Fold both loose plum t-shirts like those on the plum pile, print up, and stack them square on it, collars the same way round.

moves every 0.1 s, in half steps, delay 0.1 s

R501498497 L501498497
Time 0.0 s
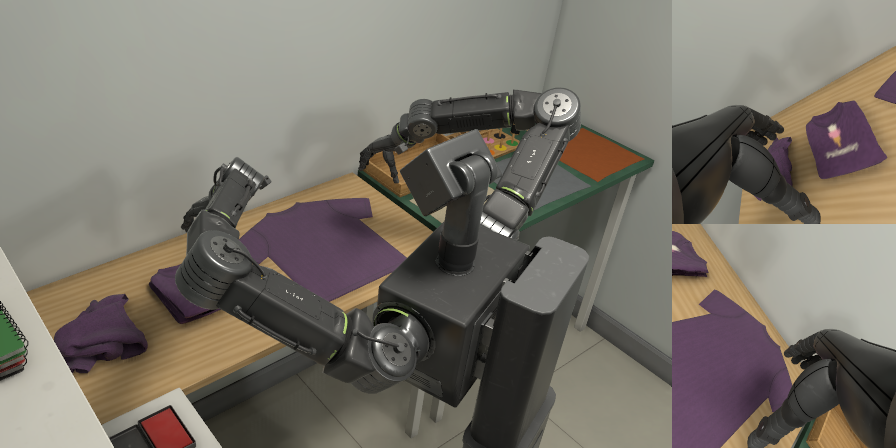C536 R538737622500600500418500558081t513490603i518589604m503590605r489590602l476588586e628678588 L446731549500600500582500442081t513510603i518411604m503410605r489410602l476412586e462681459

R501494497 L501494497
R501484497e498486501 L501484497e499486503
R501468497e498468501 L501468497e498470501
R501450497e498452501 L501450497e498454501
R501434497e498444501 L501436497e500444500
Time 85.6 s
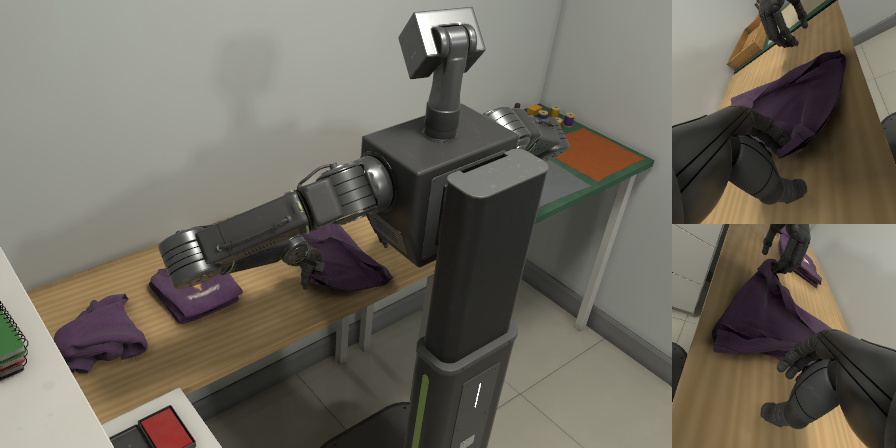C536 R552785615500600500400500490038t513514604i517564606m503565605r490565602l477567591e643721641 L497785576500600500460500408038t512486605i517435605m504435605r489435602l477433592e444710502

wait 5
R501500497
hold
hold
R501500497 Li501500500
L504502498500506500500
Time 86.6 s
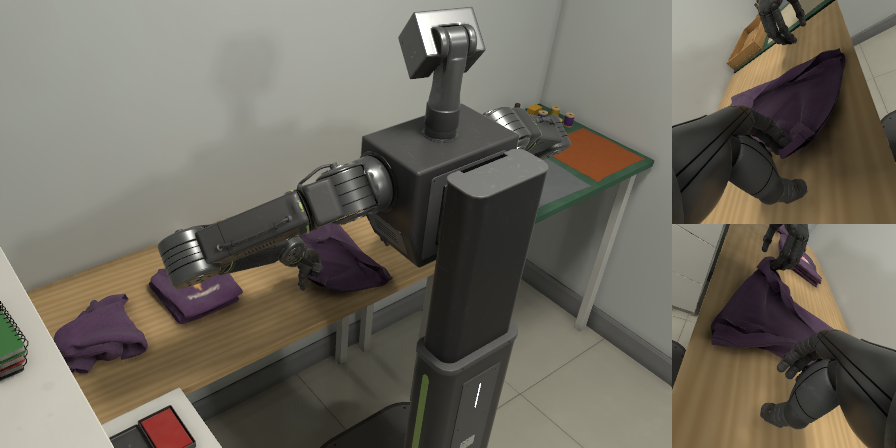C536 R552785616500600500401500490038t513514604i517564606m503565605r490565602l476567591e644720641 L496785575500600500460500409038t512486605i517435605m504435605r489435602l477433592e444710501

L509508500500514500500
L515514499500522500500i499500500
L518520500500528500500i499500500
L521522501500530500500
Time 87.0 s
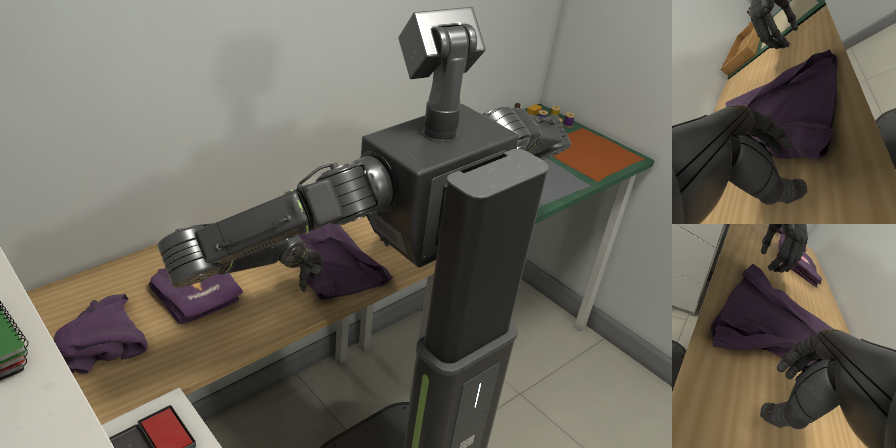C536 R552785616500600500401500490038t513514604i517564606m503565605r490565602l476567591e644720641 L497786575500600500453500412038t512486605i518435605m504435605r489435602l477433592e443710502

L521522501500532500500
L518518500500528500500
L511512499
hold
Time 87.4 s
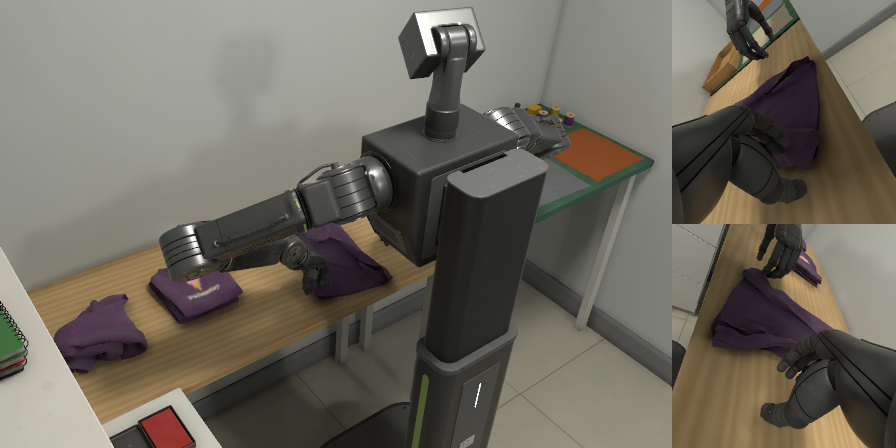C536 R552785616500600500401500490038t513514604i517564606m503565605r490565602l476567591e644720641 L500790575500600500439500421038t512486605i517435605m504435605r489435602l477433592e442712507

hold
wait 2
Lt500501500i500499500m500501500
Lt500505501i499494501m500507497r501504499l500501500
Lt501514501i498485501m500519485r501515491l502512498
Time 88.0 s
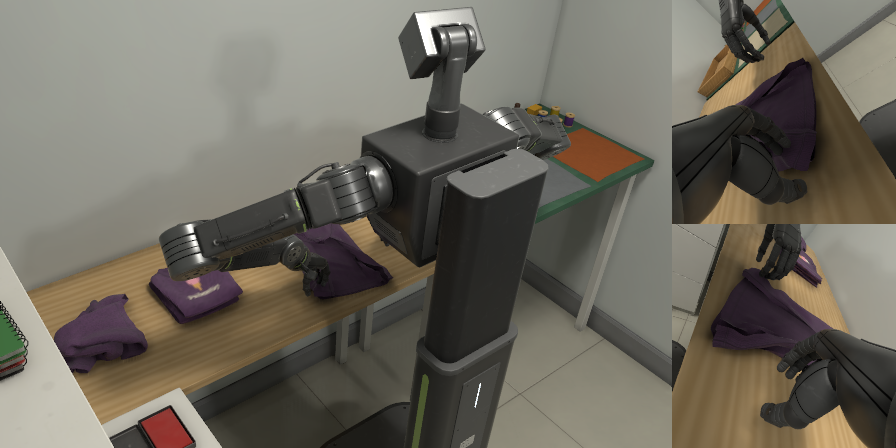C536 R552785616500600500401500490038t513514604i517564606m503565605r490565602l476567591e644720641 L500790575500600500437500422038t512486605i517435605m504435605r489435602l477433592e442712508

Lt501520500i496479499m501526469r502530472l505528487
Lt501520498i496482497m502521465r502527460l505533469
Lm501510472r502515464l502522462
Lm501502488r501503479l501508473
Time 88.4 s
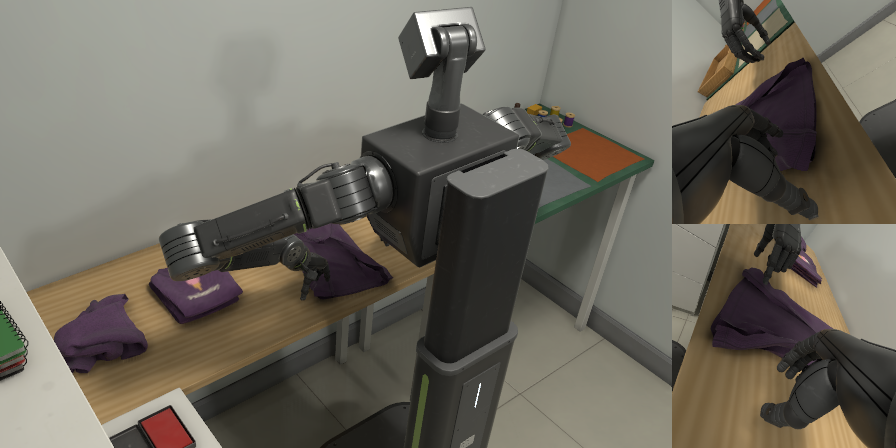C536 R552785616500600500401500490038t513514604i517564606m503565605r490565602l476567591e644720641 L500790575500600500437500422056t513507604i513413605m505463572r491466569l482465572e442712508

Lm500501495l500500488
Lm500500498l501499495
R500500491499496503500t500501500i500499500m500499500r500499500l500499500 L501498497500502500500r500500499l501500498
R496500478499492507500 L502494495499506503500
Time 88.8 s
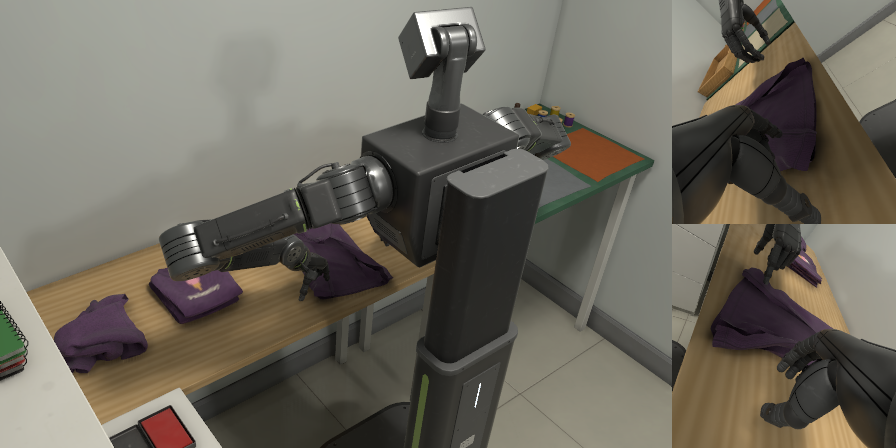C536 R552785616500600500401500490038t513514604i517564606m503565605r490565602l476567591e644720641 L500790575500600500437500422059t513511603i513414605m505464563r492466556l482468551e442712508

R493502463497488512500t500503500i500498500r500497500l500497500 L502490490495512504500l500500499e494486514
R491502453494484516500t501512498i500493498m500497499 L501488488495516507500
R488504448494482519500t500503500i500497500m500497500r500497500l500497500 L502488486493518508500
R488506448493480521500t501511498i500493499m500496500r500498500 L502490486491518509500
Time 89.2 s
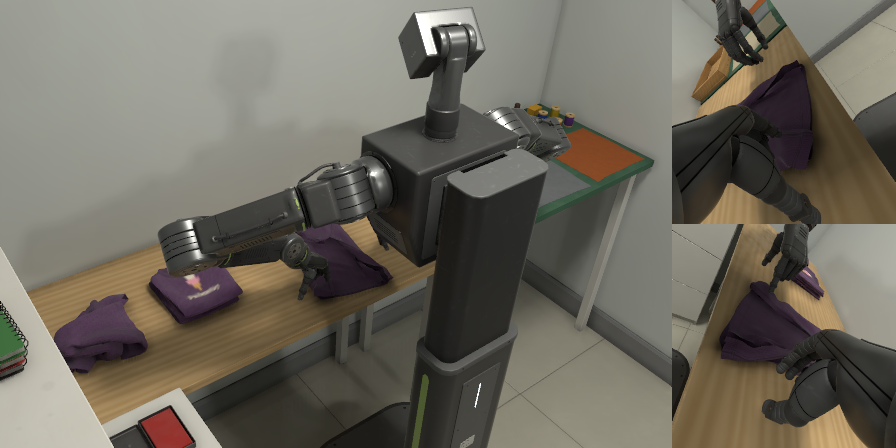C536 R551785611494600498402494483028t513520604i517560605m504562605r490563602l476564591e644721641 L500789574497600498433497426059t513511603i513414605m505463563r492466556l482468550e441710509

R488508448493480521500t499497501i500501501m500500501l500497500 L502492486491520509500
R489510450494478523500t500502500i500498500m500499500r500497500 L501494488491520509500
R489512454492478524500t501512497i500493498m500496499r500496500l501496500 L501496488489520510500
R489512459492478524500t500500501i500498500m500496500 L502496490489520510500
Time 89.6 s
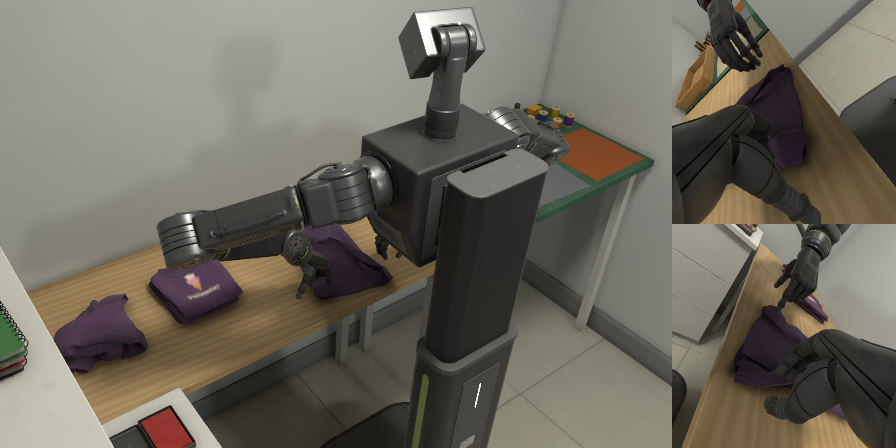C536 R548787603483598493406481473025t513522604i517558605m504561605r490560602l476561591e643724639 L500788572492600494426490434059t513511603i513414605m505463563r492466556l482468550e440708512

R489516463491480522500t500507498i500495499m500497499r500497500 L503500492491520509500
R489520468494482521500t499493502i500503501m500500501l500499500 L501508493495516507500
R490528474495484518500t499500500i500501500m500499500l500499500 L502518495497512504500
R491534478497484517500t500504499i500498500m500498500 L502528495499510503500
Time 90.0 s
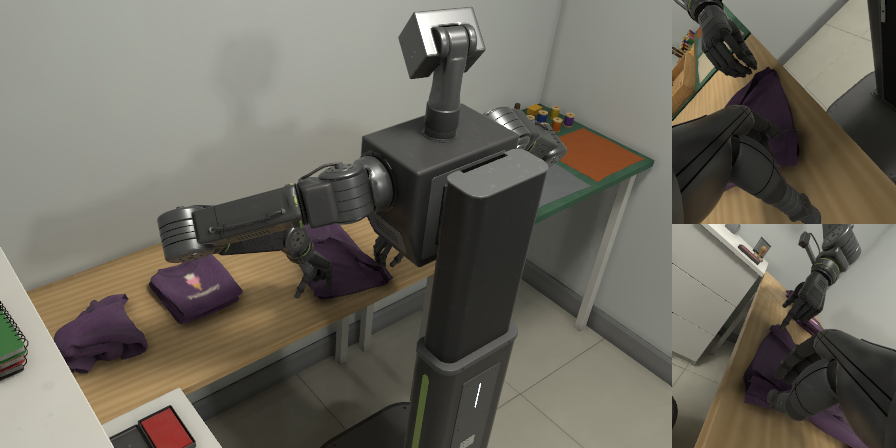C536 R546789597472595487412469464017t513527603i517554605m504557605r490556602l477559591e641726639 L500789571487599490420484442059t513511603i513414605m505463563r492466556l482468550e440708516

R495532485497488512500t500499500i500501500m499500500 L503530496
R497522490t500496501i500501501m500499500 L501522497
hold
hold
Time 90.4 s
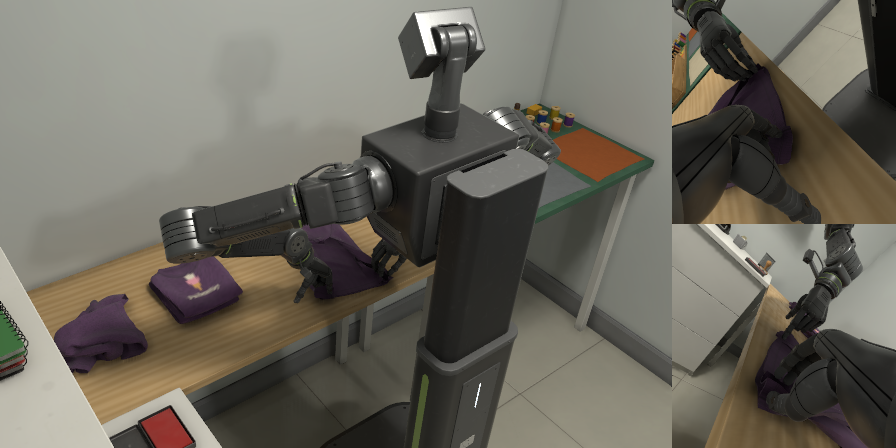C536 R545794595467593484417463459018t513525604i517556605m503556605r490556602l477558591e638728640 L500793571486599491418483445059t513511603i513414605m505463563r492466556l482468550e440710518

hold
Li500496499
hold
Li500495498
Li500498499
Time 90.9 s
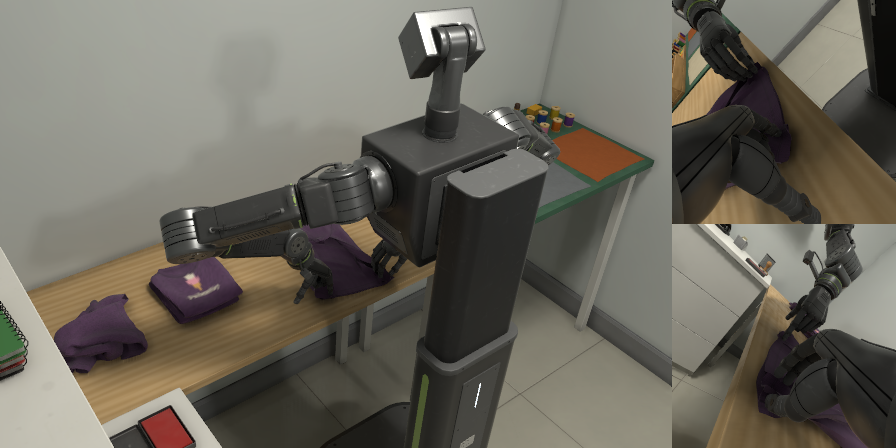C536 R545794595467593484417463459020t513524604i517556606m504556605r490556602l477558591e638728640 L500793570486599491418483445060t513511603i513412604m505463563r492466556l482468550e440710518

Li501500500
L501502497i500501501
hold
R501502497
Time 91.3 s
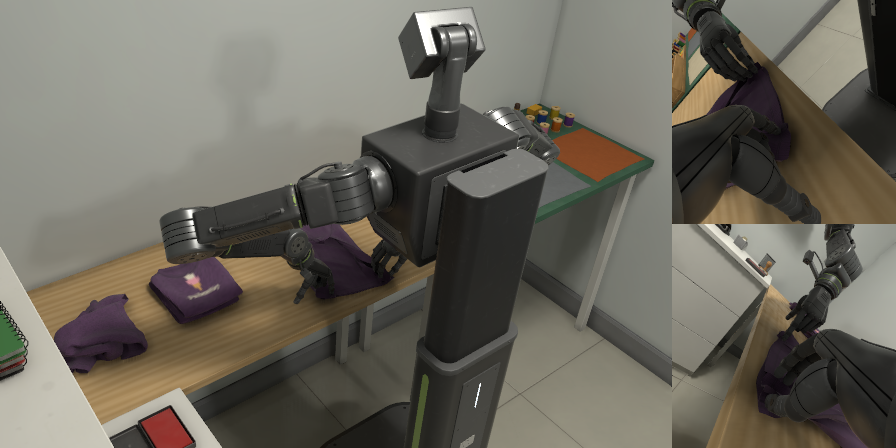C536 R545794595467593484417463459020t513524604i517556606m504556605r490556602l477558591e638728640 L500793570486599491418483445061t513511603i513410603m505463563r492466556l482468550e440710518

hold
Rt500498500
hold
L500502500
Li500498499
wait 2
R504500500 Li500497499
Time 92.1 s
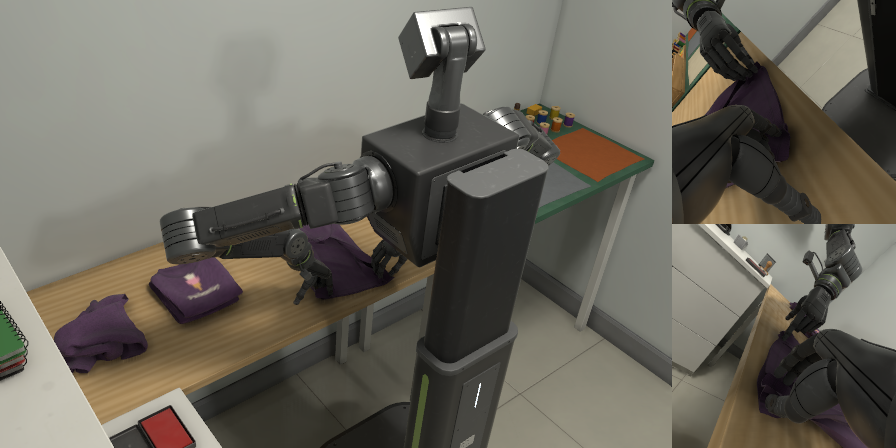C536 R545794594467593484417463459020t512523604i517556606m504556605r490556602l477558591e638729640 L500793570486599491418483445060t513511603i513413604m505463563r492466556l482468550e440710518

R510500502t501498501
R516502506
R519504506 Li500498499
R520506508
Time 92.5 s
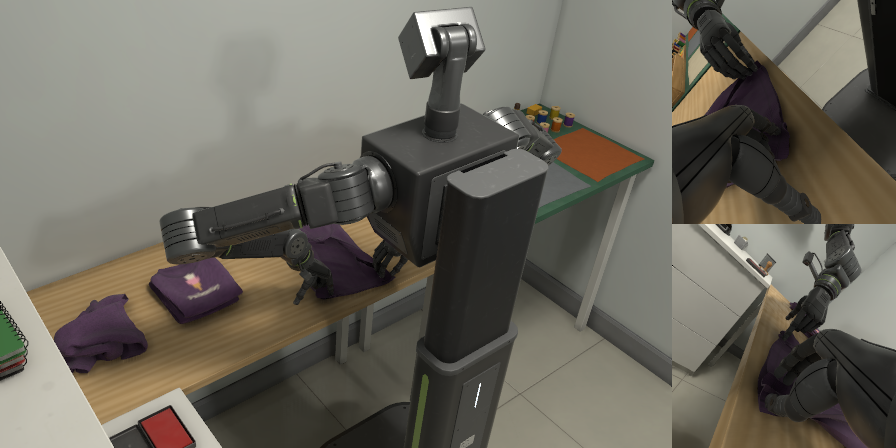C536 R546794595467593484417463459019t513524604i517556606m504556605r490556602l477558591e638728640 L500794570486599491418483445061t513511603i513410603m505463563r492466556l482468550e440710518

R519506506t500496501
R521506507
R521506507t500494501
R523508506t500492501
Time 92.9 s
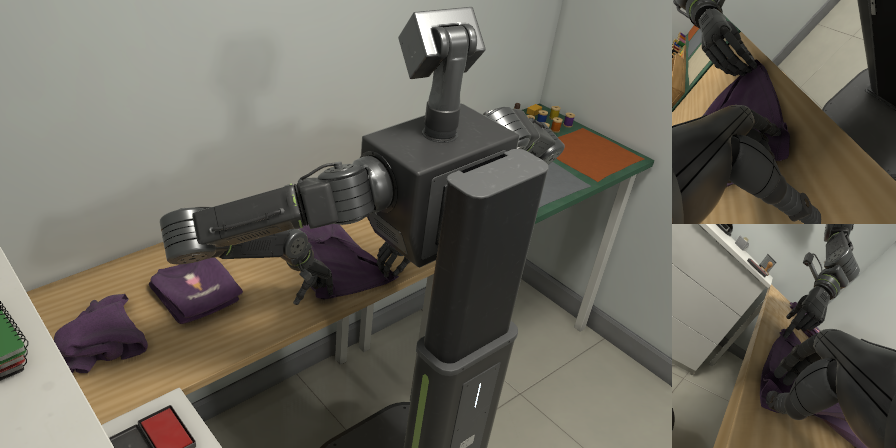C536 R549795596467593484417463459016t513527604i517556606m504556605r490556602l477558591e640726641 L500794570486599491418483445061t513511603i513411604m505463563r492466556l482468550e440710518

R521508507
R521508507t499490502
R521508507t499488502
R521508506t499487502
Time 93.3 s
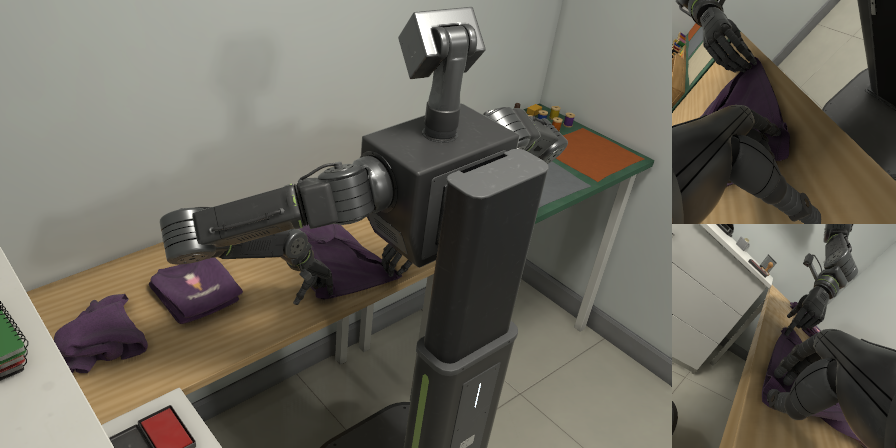C536 R552795597466593483417463459015t513529603i517556606m504556605r490556602l477558591e641723641 L500794570486599491418483445061t513511603i513411604m505463563r492466556l482468550e440710518

Rt499485502
Rt499484503
R505506502t499483503
Rt499481503
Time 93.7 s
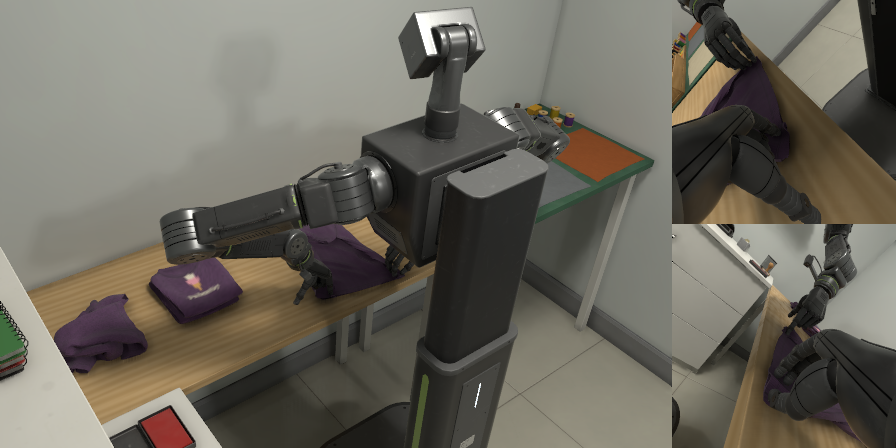C536 R554795598466593483417462459014t513529603i517556606m504556605r490556602l477558591e642722641 L500794570486599491418483445061t513511603i513411604m505463563r492466556l482468550e440710518

Rt500480503
Rt500480503
Rt500479502 L502502499
Rt500478502 Li501498499
Rt500478502
Rt500477502
Rt500477502
Rt500476502 Li500498499
L502500499
Rt500475501 L507500501i500497498
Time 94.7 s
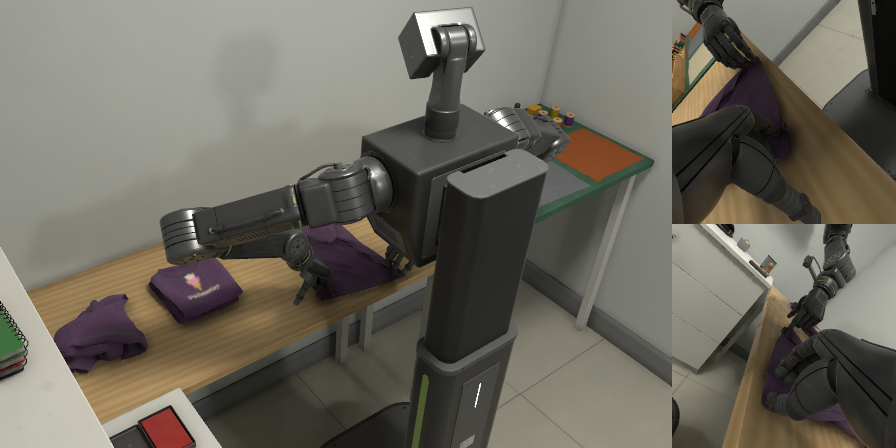C536 R553795598466593483417462459018t513526604i517556606m504556605r490556602l477558591e642721641 L500794570486599491418483445061t513511603i513411604m505463563r492466556l482468550e440710518

L512500503
L516500506i500497498
L519500506i500497498
L519500506i500497498
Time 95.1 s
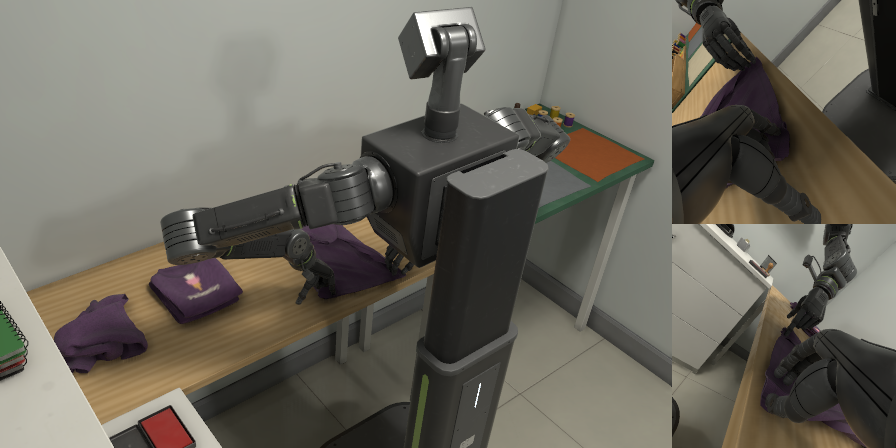C536 R554795598466593483417463459019t513524604i517556606m504556605r490556602l477558591e643721641 L501794571486599491418483445061t513511603i513411604m505463563r492466556l482468550e440711519

L521500506i500496498
L520500508
L520500508
L520500508
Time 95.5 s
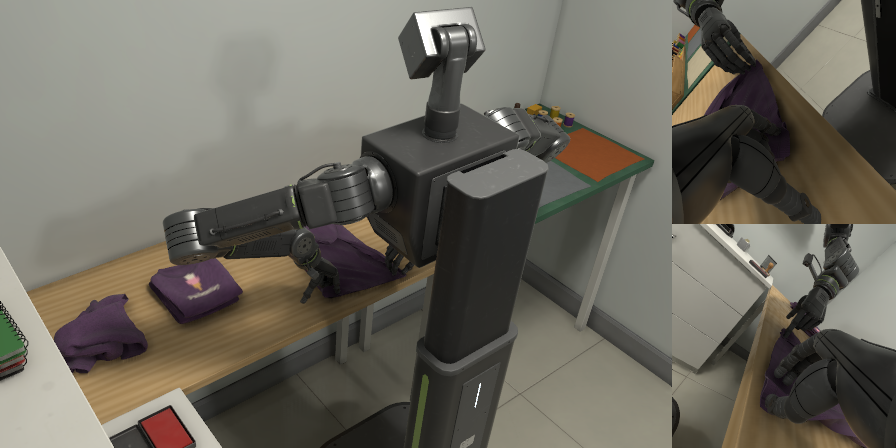C536 R554795598467593483417463459020t513523604i517556606m504556605r490556602l477558591e643721641 L504794572486599491418483445061t513511603i513410603m505463563r492466556l482468550e441713521

Rt500478502 L519500506
L519500506i501496497
L518500505
Rt500478501 L513500505
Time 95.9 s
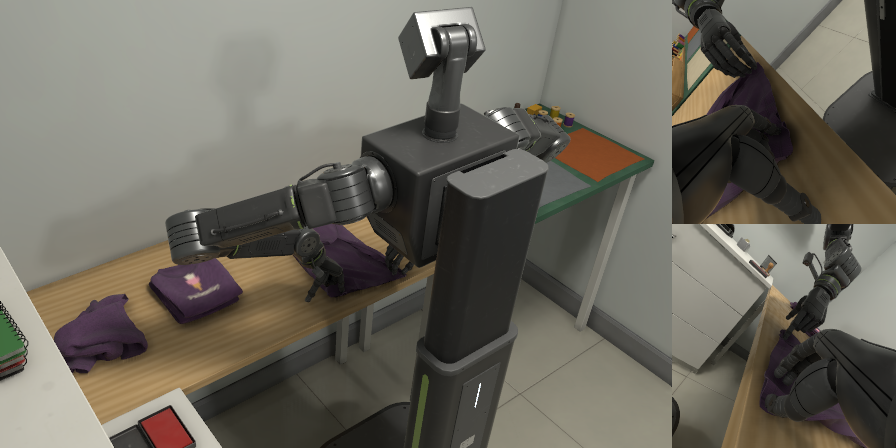C536 R554794598467593484417463459020t513524605i517556606m504556605r490556602l477558591e643721641 L507794573486599491418483445061t513511603i513410603m505463563r492466556l482468550e441715523

L508500503i500496497
Rt500478501
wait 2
Li500496498
Rt500479500
hold
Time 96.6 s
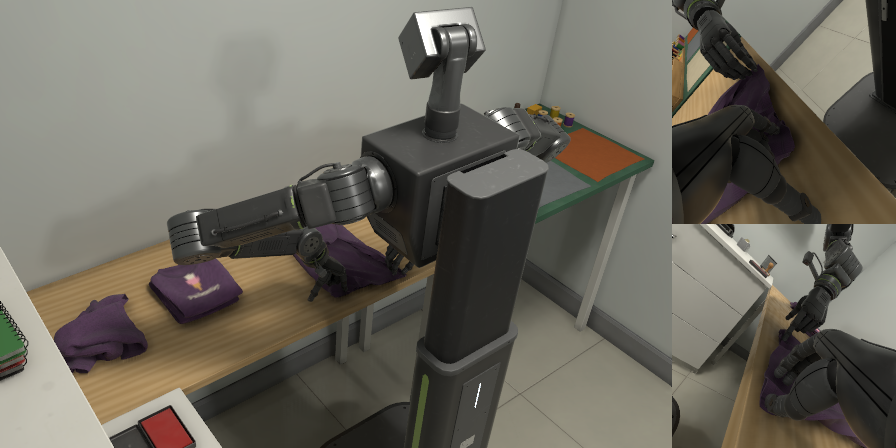C536 R554794598467593484417463459020t513524605i517556606m504556605r490556602l477558591e643721641 L508794574486599491418483445062t513511603i513409603m505463563r492466556l482468550e442716525

hold
L502490499i500497498
L502476499i500497498
Rt500480502 L499466498503492496500i500497498
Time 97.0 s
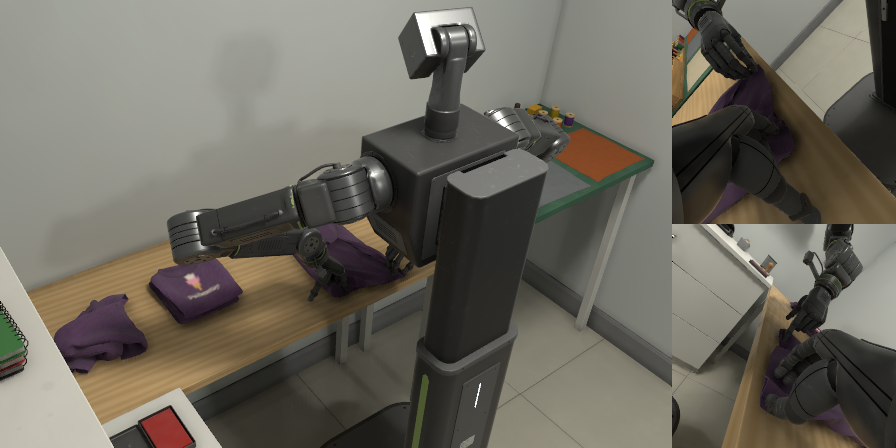C536 R554795598467593484417463459020t513523603i517556606m504556605r490556602l477558591e643721641 L508793574486599491418483445062t513511603i513409603m505463563r492466556l482468550e441716524

Rt500481502 L496464500505480493500i500501500
L488468499509470491500i500502501
L481470498510464488500
L471474496512462488500
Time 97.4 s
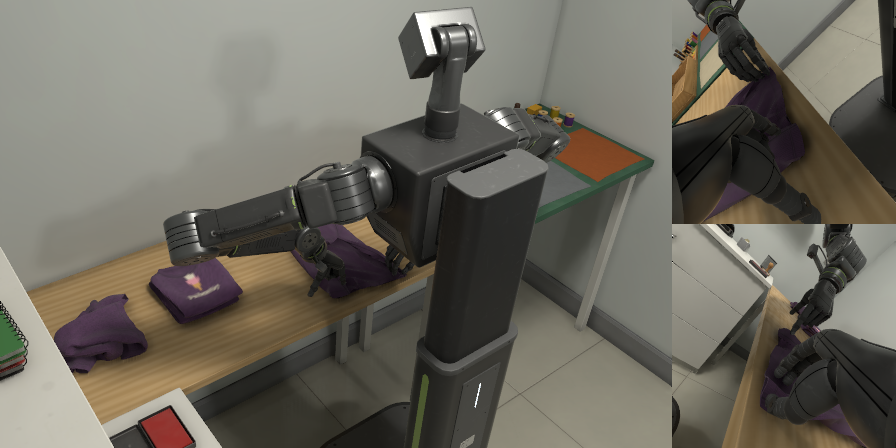C536 R554795598467593483417463459020t513523603i517556606m504556605r490556602l477558591e643721641 L507788574489599492423487438061t513511603i513412604m505463563r492466556l482468550e441714520

Rt500482502 L467480496512464488500
L461486497511466490500
L461490497509468491500
Rt500482503 L470494497508476494500
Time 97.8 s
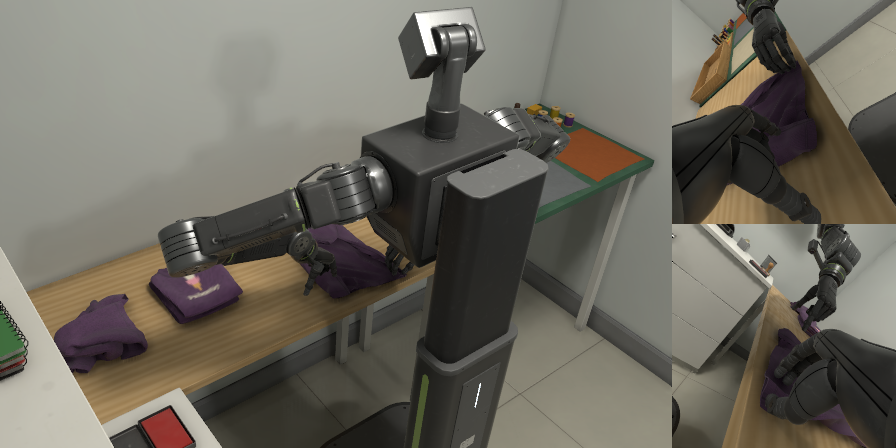C536 R554795598467593484417463459020t513523603i517556606m504556605r490556602l477558591e643721641 L503785573496600496434494425061t513511603i513411604m505463563r492466556l482468550e442710509

hold
hold
Rt501482502
hold
